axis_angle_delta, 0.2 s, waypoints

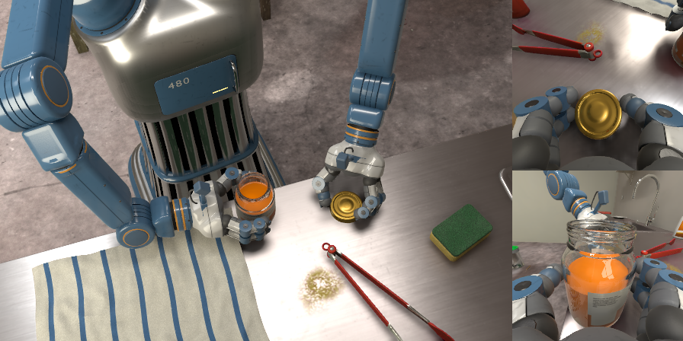R 505 -6 46, 17 98 -7, 98 -17 0, 81, tips 0 -52 116, 15 53 118, -15 53 118. L 567 156 25, 58 -48 -66, -72 -68 -14, 53, tips 0 39 115, 15 -33 117, -15 -40 117. Camera 1032 -158 1126, -47 15 -87, 38 92 -5

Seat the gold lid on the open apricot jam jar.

right position: 0.1 0.0 0.0; gripper: 7.3; thumb: 0.0 0.5 0.0; index: 0.0 -0.4 0.0; middle: 0.0 -0.4 0.0
left position: -0.1 0.0 0.1; rotation: 0.98 0.13 0.14 0.5; gripper: 3.6; thumb: 0.0 -0.8 -0.2; index: 0.0 0.2 -0.1; middle: -0.1 1.1 -0.2
